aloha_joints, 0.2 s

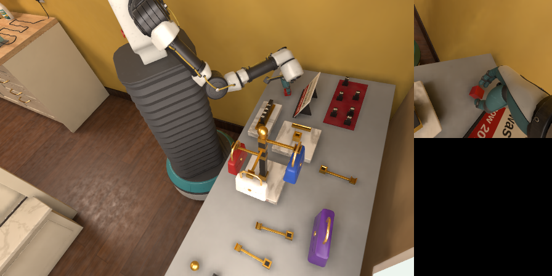R joints 19 18 78 51 -80 -79, 499 -272 43, 16 -5 -99, 33 95 0, 37, tips 15 21 125, 23 72 126, 6 73 125, -10 40 66, -21 39 60. Torso joints 457. Base. Camera -46 -1030 930, 8 61 -79, 91 -36 -19
[0.340, 0.310, 1.353, 0.882, -1.388, -1.377, 0.39, 0.015, 0.021, 0.125, 0.023, 0.072, 0.126, 0.006, 0.073, 0.125, -0.010, 0.040, 0.066, -0.021, 0.039, 0.060, 0.457, 0.000, 0.000, 0.000]

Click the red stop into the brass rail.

[0.357, 0.299, 1.289, 0.878, -1.357, -1.418, 0.39, 0.015, 0.020, 0.124, 0.023, 0.072, 0.126, 0.006, 0.073, 0.126, -0.010, 0.040, 0.066, -0.021, 0.039, 0.060, 0.457, 0.000, 0.000, 0.000]
